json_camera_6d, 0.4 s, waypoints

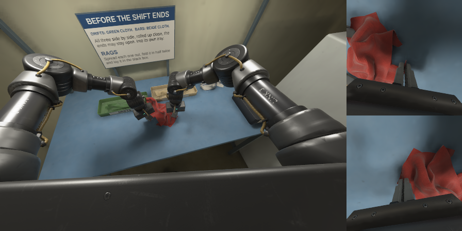R 12 0 773, -1 54 84, -99 9 -7, 3. L -154 20 755, 16 47 87, -88 47 -9, 6. Base. Head -3 57. Camera 671, 0 -54 -84
{"right": {"position": [0.012, 0.000, 0.773], "rotation": [0.119, 0.835, -0.536, -0.993, 0.094, -0.075], "gripper": 0.003}, "left": {"position": [-0.154, 0.020, 0.755], "rotation": [0.451, 0.746, -0.489, -0.878, 0.470, -0.092], "gripper": 0.006}, "base": [0.000, 0.000, 0.000], "head": [-0.051, 1.001]}

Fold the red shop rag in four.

{"right": {"position": [0.017, -0.013, 0.749], "rotation": [0.072, 0.834, -0.547, -0.995, 0.024, -0.094], "gripper": 0.000}, "left": {"position": [-0.161, 0.011, 0.731], "rotation": [0.492, 0.724, -0.484, -0.856, 0.503, -0.118], "gripper": 0.001}, "base": [0.000, 0.000, 0.000], "head": [-0.052, 1.001]}
